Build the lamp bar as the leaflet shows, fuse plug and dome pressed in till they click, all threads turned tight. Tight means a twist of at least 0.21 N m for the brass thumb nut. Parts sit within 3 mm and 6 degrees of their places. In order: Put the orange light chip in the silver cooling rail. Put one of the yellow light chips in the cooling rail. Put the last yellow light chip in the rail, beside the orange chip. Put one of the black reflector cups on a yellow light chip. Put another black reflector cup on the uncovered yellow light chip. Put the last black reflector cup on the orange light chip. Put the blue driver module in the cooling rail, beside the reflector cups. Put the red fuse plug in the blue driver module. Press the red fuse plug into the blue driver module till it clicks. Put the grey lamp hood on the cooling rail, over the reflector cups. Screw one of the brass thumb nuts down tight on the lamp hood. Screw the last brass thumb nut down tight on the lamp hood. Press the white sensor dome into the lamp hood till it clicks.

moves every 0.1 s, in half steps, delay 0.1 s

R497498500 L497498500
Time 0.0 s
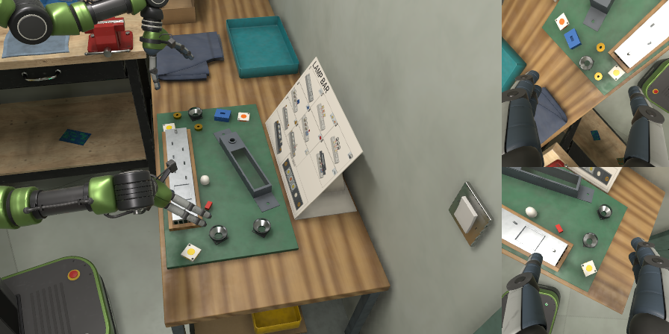C548 R462723417556579526566477428126t500425646i512574647m488574647e357673378 L441712542535594502439525425126t500575645i512426647m488426647e358651510

B503502498
B511508492
B521516484
B532524477
R504502509 L504506509 B541531471
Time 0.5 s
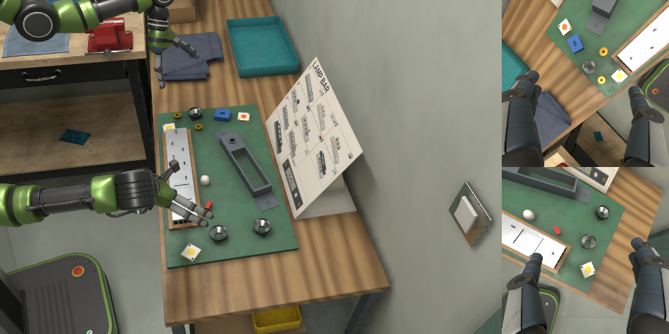C548 R466723418557579524563477426126t500425646i512574647m488574647e360673384 L450711544535594501436525427126t500575645i512426647m488426647e366651516

B548535466
B551538463
B552538463
B550536464
B546533466
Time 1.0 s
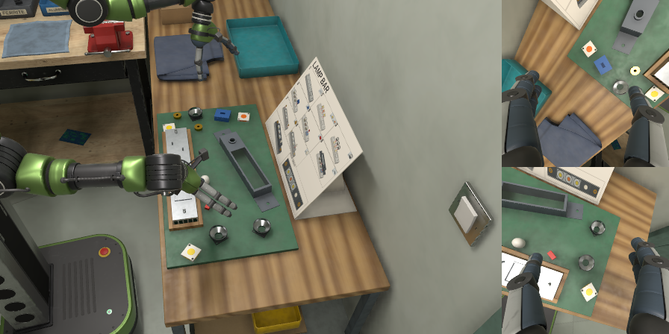C548 R482723427559579516553477418126t500425646i512574647m488574647e372673405 L482712555535594496427524436126t500575645i512426647m488426647e395651535

B539528471
B530522478
B520515486
B509507493
hold
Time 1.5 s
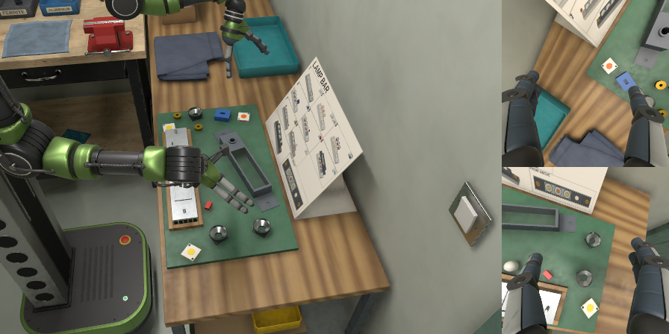C548 R491724430560579512547477415126t500425646i512574647m488574647e379673416 L501713557534594494423524441126t500575645i512426647m488426647e411651544

hold
hold
hold
hold
hold
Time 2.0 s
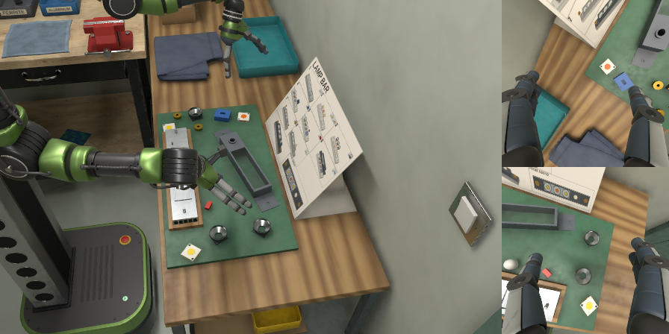C548 R490723429560579512547477415126t500425646i512574647m488574647e379673416 L499712555535594494423525441126t500575645i512426647m488426647e411651543

hold
hold
hold
hold
hold
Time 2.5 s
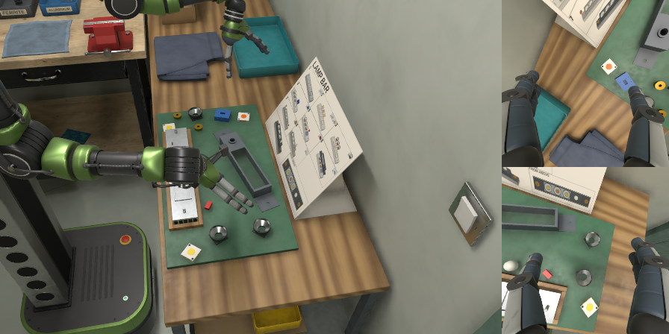C548 R490723429560579512547477415126t500425646i512574647m488574647e379673416 L500712556535594494423525441126t500575645i512426647m488426647e411651544

hold
hold
hold
hold
hold
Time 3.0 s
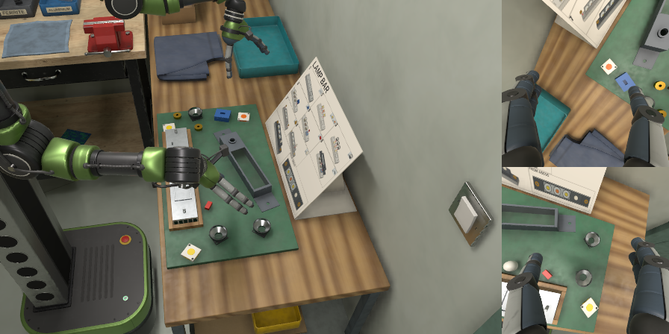C548 R491723429560579512547477415126t500425646i512574647m488574647e379673416 L500712556535594494423525441126t500575645i512426647m488426647e411651544

hold
hold
hold
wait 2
R497482500t500503500i500497500m500497500 L496492498503508493500t500497500i500504500m500504500
R496462498t500511500i500489500m500489500 L494486495505520486500t500488500i500512500m500512500
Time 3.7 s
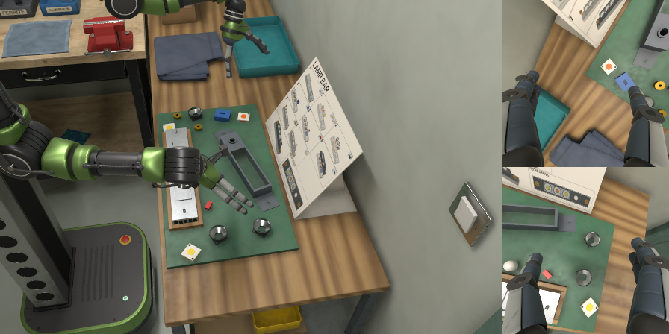C548 R491723429560579512547477415126t500426646i512573647m488573647e379673416 L500712556535593494423525442126t500574646i512427647m488427647e411651544

R495424494502504499500t500512500i500489500m500489500 L493484490512544476500t500488500i500512500m500512500
R494392485503508498500t500511499i500490499m500490499 L492486486520566470500t500489500i500511500m500511500
R491364467506516495500t500511499i500490499m500490499 L493488480532586469500t500489500i500511500m500511500
R487354445511524495500t500511500i500489500m500489500 L494492477542598472500t500489500i500511500m500511500
R478368412517538490500t500512500i500488500m500488500 L494496475552604480500t500489500i500511500m500511500
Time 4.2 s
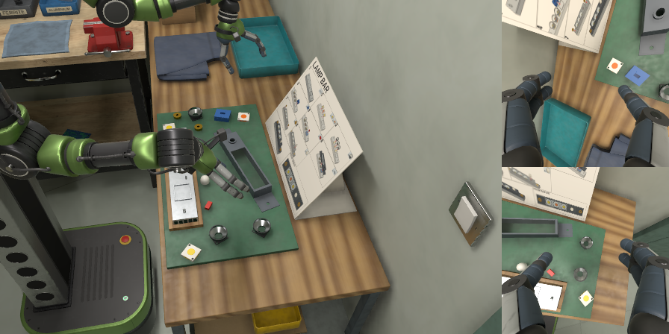C548 R490702425563577510540479411093t500445645i512555646m488555646e378674416 L499709553548587488413546485092t500555646i512446647m488446647e404657539

R473392384521552485500t500512500i500487500m500487500 L496498474558606488500t500489499i500511498m500511498
R467430359524564478500t500501500i500499500m500499500 L496496471560606498500t500489494i500511493m500511493
R464460345523572474500t500513499i500490500m500490500 L496496471562604507500t500489490i500512488m500512488
R462486342520574470500t500504500i500496500m500496500 L497498472560604518500t500490490i500507493m500507493
R464498348518572470500t500504500i500495500m500495500 L498502474558604525500t500489497i500507499m500507499
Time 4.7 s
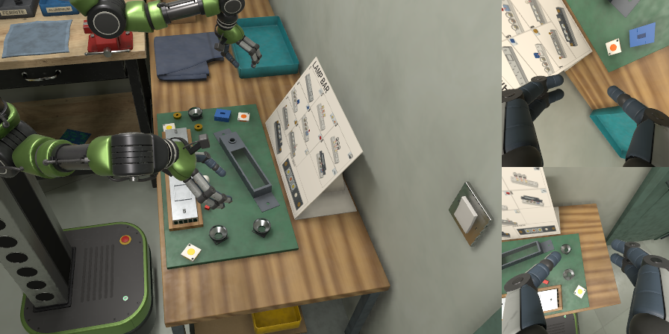C548 R484687397574567493498491400066t500459645i512542647m488542647e368674419 L499709548541591490433538564056t500538637i512464637m488464637e402660531

R470508374512560472500t500514498i500489499m500489499 L500512476552606534500t500498496i500502496m500502496
R477512403506546478500t500500501i500499500m500499500 L500526476545604539500t500494498i500505498m500505498
R487514441502530486500t500497500 L501552477535602544500t500482492i500514495m500514495
R492508469 L499576478523592545500t500499499i500500499m500500499
Rt500497500 L499582486511568536500t500491493i500508494m500508494
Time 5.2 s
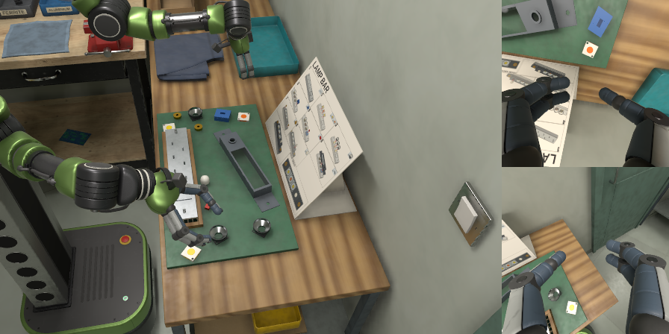C548 R480689378577558473467500405063t500460645i512539647m488539647e361673424 L499717543511599499490502600032t500523631i512474634m488474634e408656525

L497574492505540524500t500511499i500493498m500493498
L496550498501518512500
R496500501 L497528500
L496510501
hold
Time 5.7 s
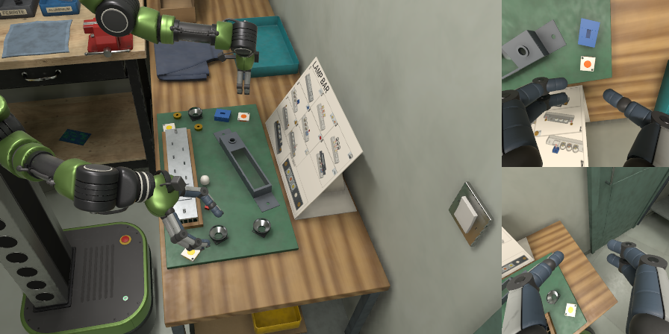C548 R480689378577558472467500406064t500459646i512540647m488540647e361673425 L498727542500600500508500600048t500533630i512468632m488468632e412653525

hold
L497498500500500500500
hold
R498498501
hold
hold
R496496501 L496496501
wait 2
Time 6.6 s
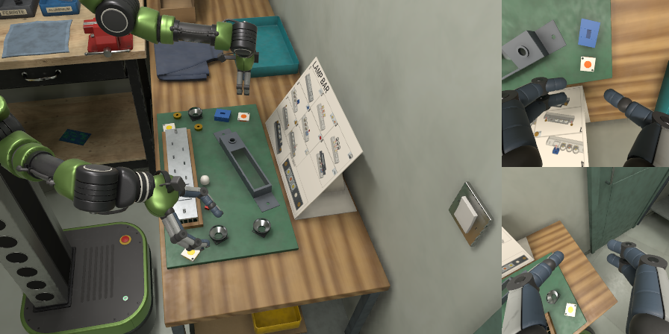C548 R480689378577558472467500406064t500459646i512540647m488540647e361673425 L498727542500600500508500600049t500534630i512468632m488468632e412653525

R497498502
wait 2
R497502500 L497502502
R497512500e502514499 L497512502e503512500
R497528500e502530499 L498528501e503528500
R498546501e500546500 L497546500e503544500
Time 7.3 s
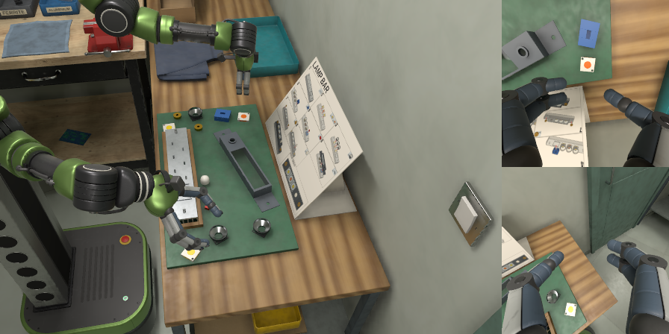C548 R480690378577558472467500406064t500459646i512540647m488540647e361674425 L498728542500600500508500600049t500534630i512468632m488468632e412654525

R498560501e500554500 L497560500e506548501
R498564501e500554500 L497564500e506550501
R497560500e500554500 L498560501e506550501
R497554500e500554500 L498554501e504552499
R497550500e502556499 L498552501e503552500
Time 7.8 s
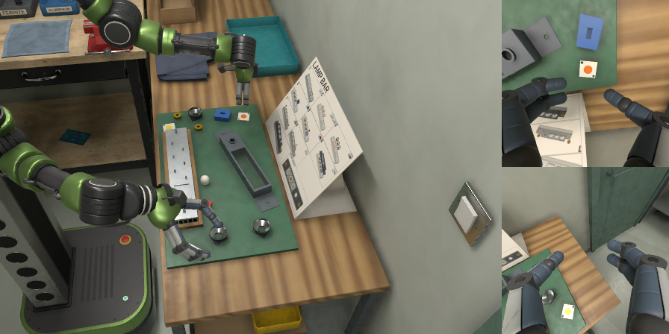C548 R480702378577558473467500406064t500459646i512540647m488540647e360685425 L498740542500600500508500600049t500534630i512468632m488468632e412665525

R498552501e502556499 L498552501e503554500
R498552501e502556499 L497554500e503554500
R498554501e502556499 L497554500e503554500
R497554500e500556500 L497554500e503554500
R497548500e502556499 L497548500e500556500
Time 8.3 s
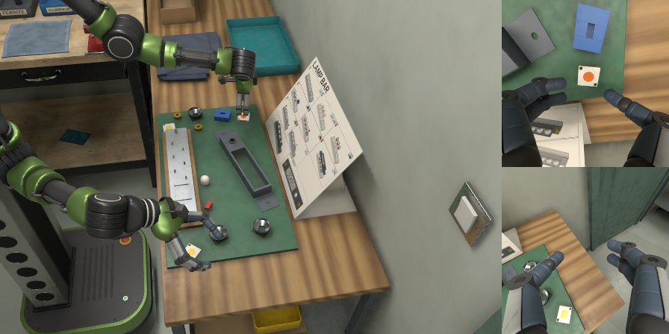C548 R480713378577558472467500406064t500459646i512540647m488540647e360696425 L498751542500600500508500600049t500534630i512468632m488468632e412676525

R497536500e503552498 L498534501e500552500
L498518501
hold
hold
hold
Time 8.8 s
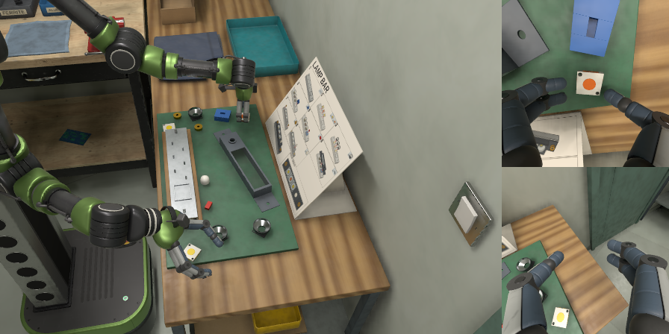C548 R480719378577557472467500406064t500459646i512540647m488540647e361703425 L498757542500600500508500600049t500534630i512468632m488468632e412683525

hold
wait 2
L500506503
L502512506
L501524509
L503530508
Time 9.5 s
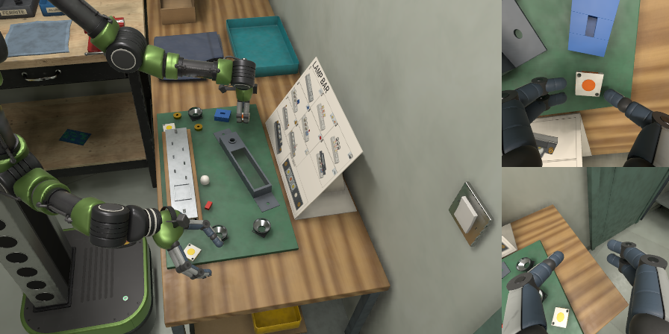C548 R480719378577558472467500406064t500459646i512540647m488540647e361703425 L499759542500600500508500600049t500534630i512468632m488468632e413682525

L501528504
L500520503
hold
hold
hold
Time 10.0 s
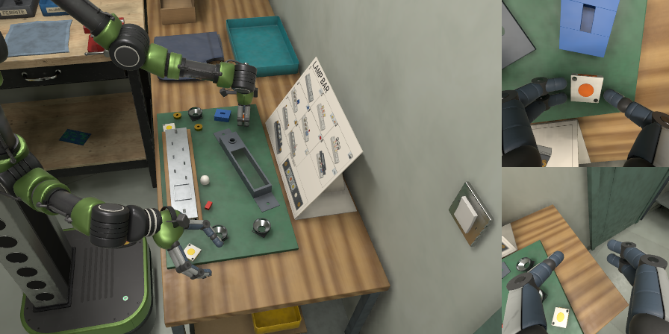C548 R480719378577558472467500406064t500459646i512540647m488540647e361703425 L499762543500600500508500600049t500533630i512468632m488468632e415680525

hold
Lt500496500i500504499m500504499
Lt500488500i500512499m500512499
Li500511499m500511499
Lt500497499i500501499m500501499
L496502498t500494495i500503497m500503497
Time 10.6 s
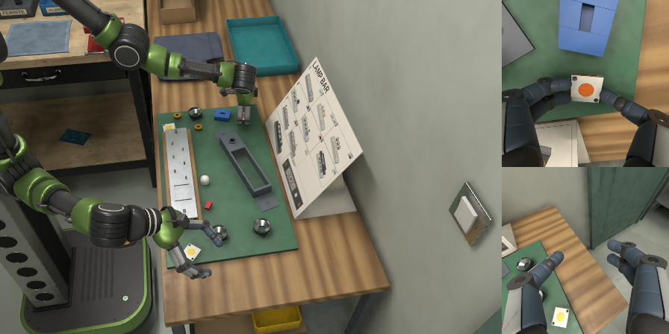C548 R480719378577558472467500406064t500459646i512540647m488540647e361703425 L499762543500600500508500600035t500527631i512475631m488475631e415680525

Lt500486491i500510495m500509495
Lt500482489i500514494m500514494
hold
Lt500486493i500514495m500513495
Lt500485493m500514495
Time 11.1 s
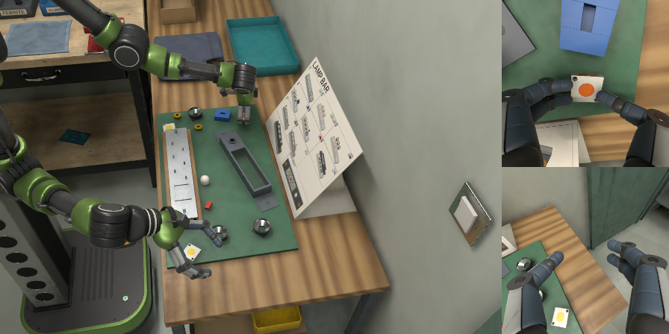C548 R480719378577558472467500406064t500459646i512540647m488540647e361703425 L499762543500600500508500600029t500523626i512476629m488476629e415680525

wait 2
L496488501
L494470499500502500500
L486438488500508500500
L473412470499520498500t500483490i500512495m500512495
R496498501 L443412435500538500500
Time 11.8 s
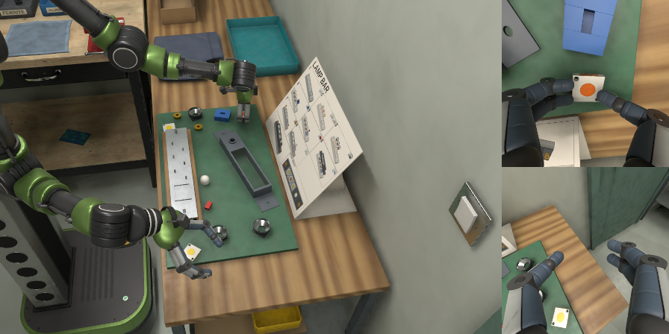C548 R480719378577558472467500406064t500459646i512540647m488540647e361703425 L498757542500600500511500599029t500524627i512477630m488478629e410684524

L416428405500558500500
L396456380500572500500
L388476369500580500500
L385490366500584500500
L385498366498584501500
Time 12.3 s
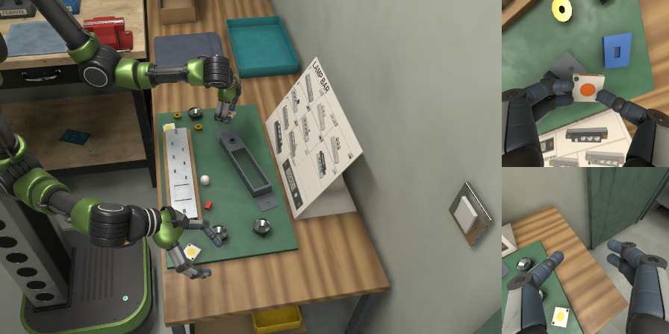C548 R479719378577558472467500406064t500459646i512540647m488540647e361703425 L481745522501600500551499586029t500524627i512477630m488477629e384698519

L385500366498584501500
L387500365498584501500
L388502366498584501500
L393504373498578501500
L410510397498564501500
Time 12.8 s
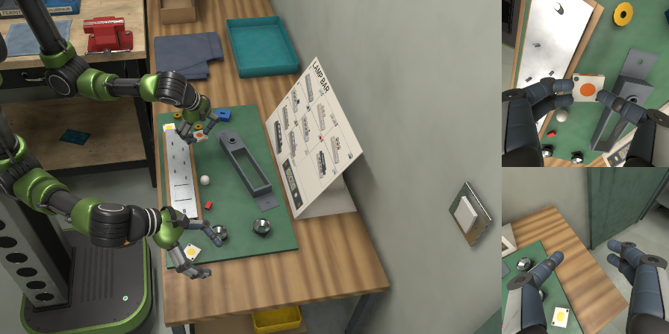C548 R480719378577558472467500406064t500459646i512540647m488540647e361703425 L459745495500600500590500544029t500524627i512477630m488477629e363703521

L435516424498548501500
L460518455498530501500
L481514477
L491508491
hold
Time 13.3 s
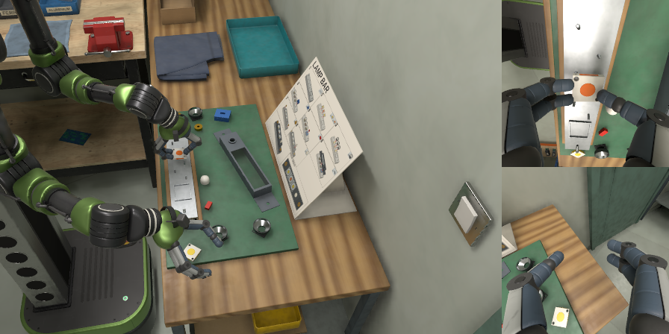C548 R480719378577558472467500406064t500459646i512540647m488540647e361703425 L448748482500600500598500518029t500524627i512477630m488477629e357704522

hold
hold
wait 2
Lt500482489i500511496m500511496
hold
hold
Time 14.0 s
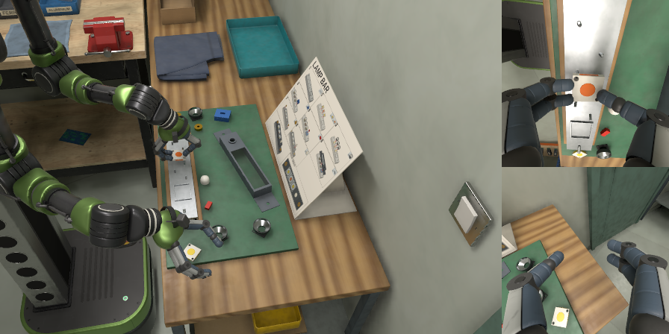C548 R480719378577558472467500406064t500459646i512540647m488540647e361703425 L448748482500600500598500518029t500523627i512477630m488477630e357704522

L497498500500500497500
L497500500501500492500
L496502498502502486500
L494504499504502485500
L494506499502502486500
